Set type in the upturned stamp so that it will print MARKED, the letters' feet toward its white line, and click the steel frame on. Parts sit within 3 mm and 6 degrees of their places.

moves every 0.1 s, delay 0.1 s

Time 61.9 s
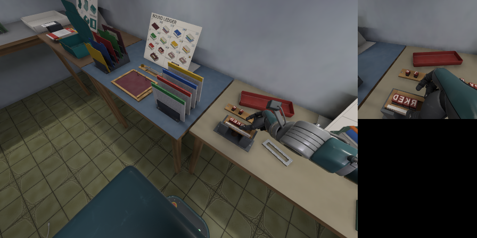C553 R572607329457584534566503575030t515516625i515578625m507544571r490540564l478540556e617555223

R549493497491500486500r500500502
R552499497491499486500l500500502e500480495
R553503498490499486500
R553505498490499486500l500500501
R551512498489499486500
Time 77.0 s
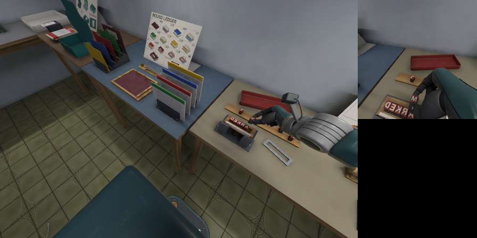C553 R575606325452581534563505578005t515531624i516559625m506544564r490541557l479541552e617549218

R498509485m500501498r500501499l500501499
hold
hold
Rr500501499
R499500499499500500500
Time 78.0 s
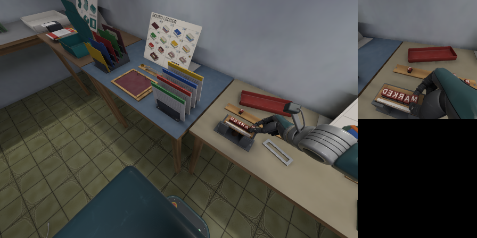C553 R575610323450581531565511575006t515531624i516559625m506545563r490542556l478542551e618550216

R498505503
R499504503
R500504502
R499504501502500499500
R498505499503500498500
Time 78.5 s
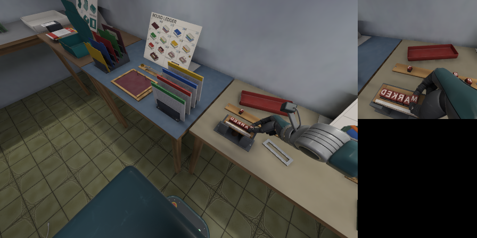C553 R575612325450581531565511575006t515531624i516559625m506545563r490542556l478542551e617552218

R497504498504500497500
R497504498504500496500
hold
R499502499501501499500
hold
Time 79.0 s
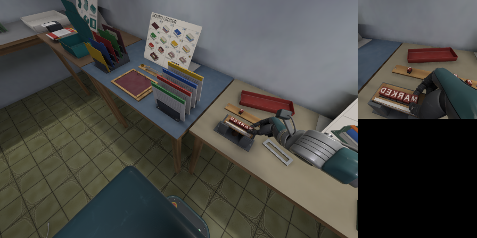C553 R575613324454581536566504575006t515531624i516559625m506545563r490542556l478542551e618555217

hold
Ri503484494r500501500
Rt502514496i501490497
Rt501498501i499508502m500500502r500500501
R498501500t500479503i498531502m500497504r500499504l500499501
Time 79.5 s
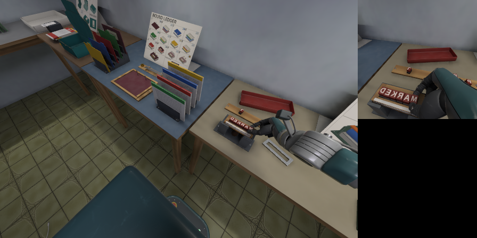C553 R575613324454581536566504575008t515529625i516560626m506545564r490543556l478542551e618555217

Rt498463500i498538501m500497507r500499503l500499503
Rt500464498i499542497m500499506r500499505l500499505
Rt500475496i500524495m500500506l501498507
Rt501488497i501511497m500502505l501499505
Rr500500502l501499503
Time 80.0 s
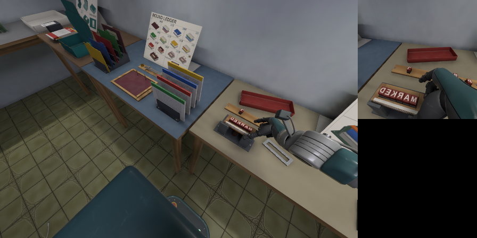C553 R575614324454581535566505575069t515490624i515605624m506543572r490541562l479539558e618556216

Rr500500502l500500502
Rl500500501
Rr500500502
hold
Rr500499501
Rr500499501
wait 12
R499485500t500501501i500494502e500488500
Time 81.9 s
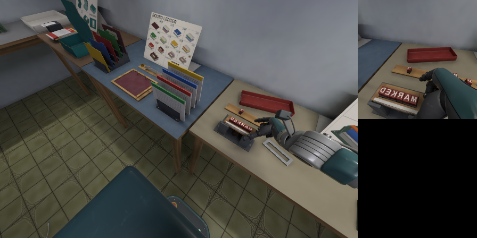C553 R575614324454581535566505575072t515488623i515606624m506544574r490540566l479539560e618556216

R501472499499501499500t500507502i500487502
R514468493495504495500t500512501i500483498
R528477485492507491500t500512501
R539490479490508489500t500510499i500490489e499481485
R542506477489508489500t500508495i500496492e500490484
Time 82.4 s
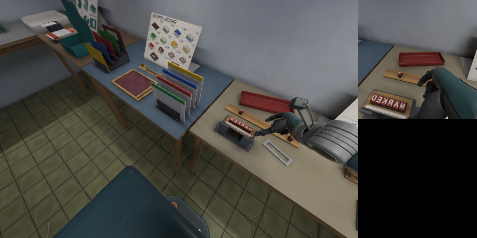C553 R586604319465589531572504569049t515501625i515586621m506544574r490540566l479539560e618546212

R539522480489509489500t500510489i500496493e500499493
R533535483489509488500t500505492i500498495e501507501
R525543488490509488500t500503494e501512511
R518546490490508490500t500502498i500499500e500514518
R513541493493505493500t500506498i500496499m500500499r500500499l500500499e500515514
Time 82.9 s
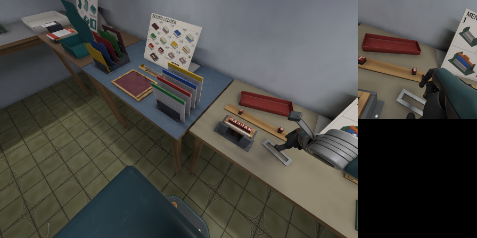C553 R603622310487598517583501556037t515511615i515581612m506544574r490540566l479539560e618549214

R509530495497503496500t500502498i500499500m500499500r500500501l501500500e500511507
R504516496499501498500t500504500i501495498m500500499r500500499l500500499e500508502
Rt500507499i501493498m500500497r500500497l501500497e500503500
R499499500t500499498i500502500m500500501r500500501l500500501
Rt500497497l500500501
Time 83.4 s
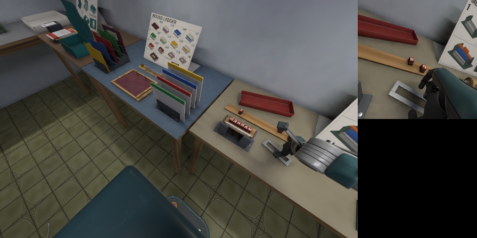C553 R606630309491599514584500554026t515518613i516574611m506544572r490540564l479539558e618552216

R499501501r500500502
R501506504
R503512508
R502517508
R501518505
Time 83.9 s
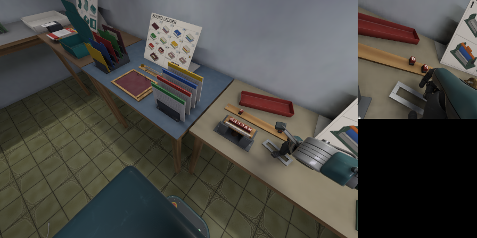C553 R607635311490599514584500554034t515513611i515580612m506543575r490540566l479539559e617554219

R500516501
R499512500
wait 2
R499501500
hold
Rt501503497i500498496
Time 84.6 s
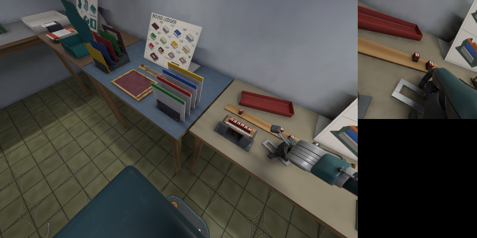C553 R607640312491599514584500554034t515513610i516580612m506543575r490540566l479539559e617557220

Rt501505496i501496496
Ri501496497
Rt501504498i501496499
Rt500505500i500495500
Ri500495500
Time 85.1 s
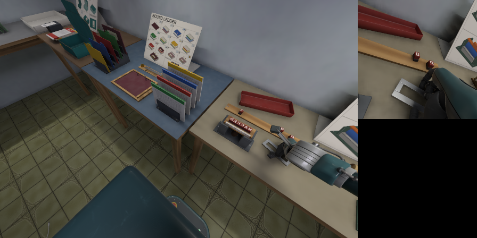C553 R607640312491599514584500554026t516519606i517575608m506543575r490540566l479539559e617558220

Rt500502500i500499500
Rt500502499i500497498m500500499
R499498500i501496498m500500497r500500498l500500498
R499487500t500503499r500500497e501491497
R499473500500499500500t500504499m500500497l501500497e501484495
R499459500501497500500i500496499m500500497r500500497l501501498
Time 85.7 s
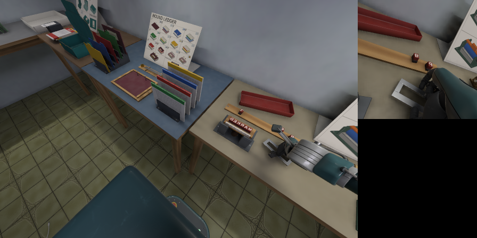C553 R607633312490598514583500555024t516520606i517574607m506544571r490540563l479539557e617555219

R498452500501495499500t500505499i500495499m500500497l501501498
R493449502501493499500t501506499i501494499m500500497r500501498l500501498e500475487
R486450505501492499500e498475495
R474459510501492499500t501507498i501492498m500500497r499501498l500500498e498480504
R464469515501493499500t500509497i501491497r499501497l500501498e497486517
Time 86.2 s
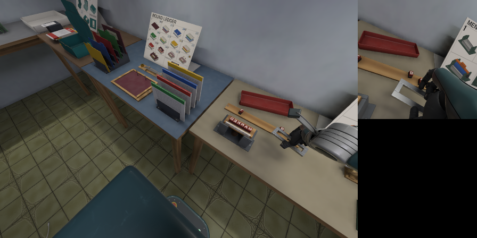C553 R602611314490598516577497564024t517520607i517573608m506544567r490541561l479540554e617543215

R456483518501493499500e496492527
R452493519501493499500t501511497i502490496m500501498r500501498l500501498e495495532
R451499519502493498500e493498536
R450500519502493498500i502489496m500501498r500501498e491500538
R452501519502493499500e489501538
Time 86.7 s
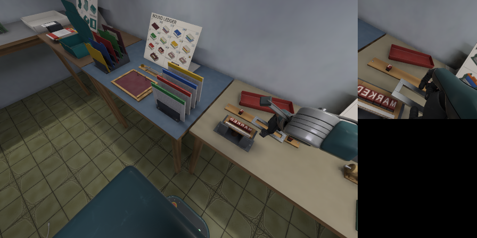C553 R576607324491598517567493574024t517520607i517573608m506545564r490542557l478541552e614540232

R455503518501493499500
R463507515501495499500
R473509510
R486506505
hold
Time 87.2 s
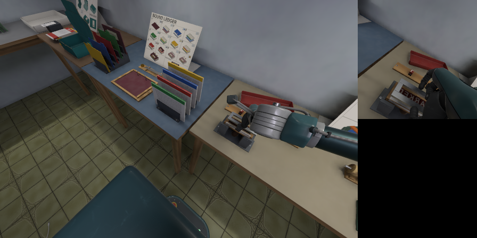C553 R563610330491598517563492578024t517520607i517573608m506545564r490543557l478541552e609542246

hold
hold
hold
R499501501501500498500
R500504502503500496500
R500505502504500495500
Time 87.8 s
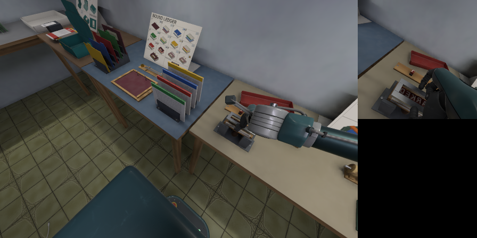C553 R563610330492598518563490577024t517520607i517573608m506545564r490543557l478541552e609543247

R500505502503499495500
R499505502503499496500
R500505502503500496500
R500505501e498500504
R499504501e499501502
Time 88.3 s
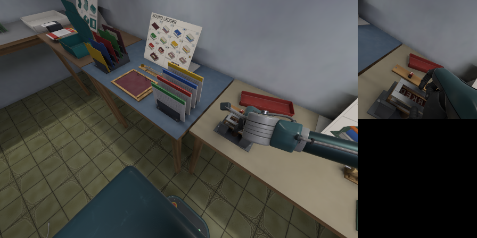C553 R564613331500597524561481577024t517520607i517573608m506545564r490543557l478541552e608545249

R500502502499500500500e500502500
R500503502498500501500e501502499
R501501502497500503500e500496499
R499503500495500504500
R499503500494500505500
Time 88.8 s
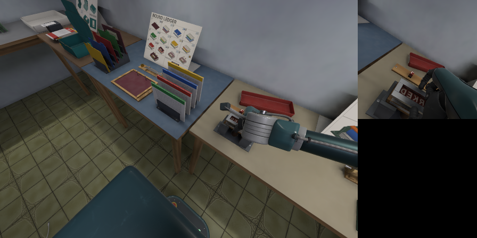C553 R564615332496598520562487578024t517520607i517573608m506545564r490543557l478541552e608544249

R499503500494500504500
R499503500495500504500
R499502501497500503500
R499501500
hold
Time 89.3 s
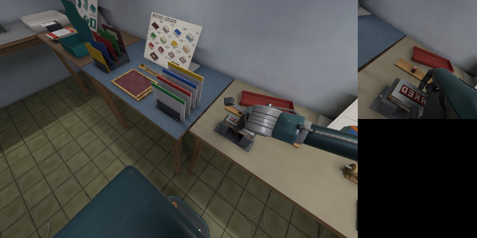C553 R564616332490599513562496578024t517520607i517573608m506545564r490543557l478541552e608544249

hold
R499502500
R499504500t500516495i502484494
R499506500t500521493i503480491
R499507500m500500499l500500499
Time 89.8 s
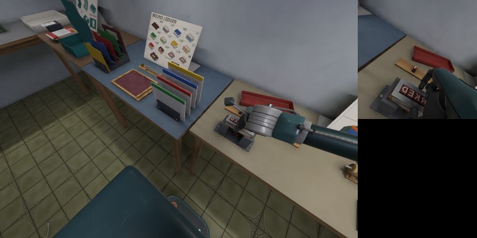C553 R564617332490599513562496578024t517520607i517573608m506545564r490543557l478541552e608545249

R499509500499500500500t501521493
R499511500
R499512499
R499513499
hold
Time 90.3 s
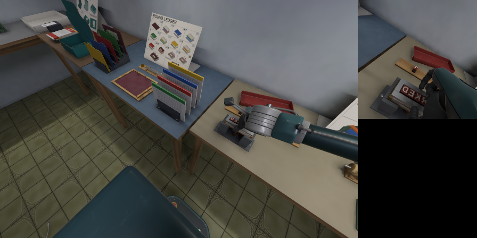C553 R564617333490599513562496578024t517520606i516574608m507545563r490543556l478541551e609546250

hold
R500508500
R500503500
R500500500
R499498500
R499497500
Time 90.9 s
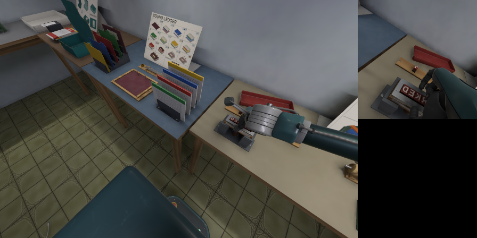C553 R564617332490599512562497578024t517520607i516573608m507545563r490543556l478541551e608545249

hold
hold
R499499500t501511497i502489496
R499500500t500500499i500499500
R499501500t500499500i500501500
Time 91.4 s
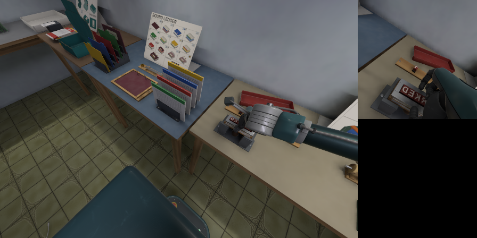C553 R564617332490599512562497578024t517520608i516573608m507545563r490543556l478541551e608545249

Rt500498500i500502500
Rt498497500i499503500
R499499499t499497500i500504500
R499497499t499492505i499508505m500499504r500499502l500499503
R499494500t499494505i499507506m500498507r500498506e500492499
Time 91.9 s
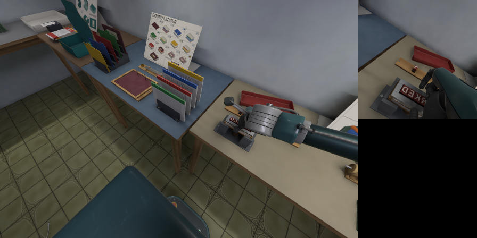C553 R564617332490599512562497578029t516516607i516577609m507545563r490543556l478541551e608545248

R498486500m500499509l501498506
R497477499t500499502r500499503l501499504
R497465495t500500501m500501504r500500502l500500502
R496457489t500500501m500500503r500500502l500500502
R495453482l501499502e503471481
